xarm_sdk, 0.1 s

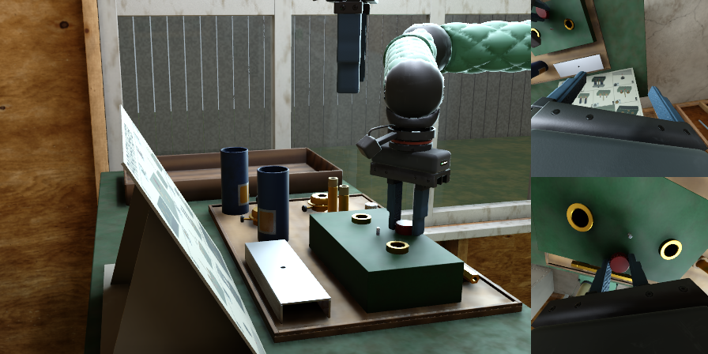R 658 284 83, 0 -1 -100, 83 -55 1, 31. L 730 559 333, 0 0 -100, 0 100 0, 110. Camera 690 1215 388, 19 -95 -24, -98 -20 -1
right.set_servo_cartesian([657.8, 284.3, 83.0, 179.5, 0.5, 56.6])
right.set_gripper_position(238)
left.set_servo_cartesian([730.2, 559.4, 333.0, -179.9, -0.1, -180.0])
left.set_gripper_position(850)

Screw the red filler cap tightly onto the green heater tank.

right.set_servo_cartesian([658.0, 284.1, 82.3, 179.2, 0.2, 47.6])
right.set_gripper_position(158)
left.set_servo_cartesian([730.4, 559.4, 332.8, -180.0, -0.1, -180.0])
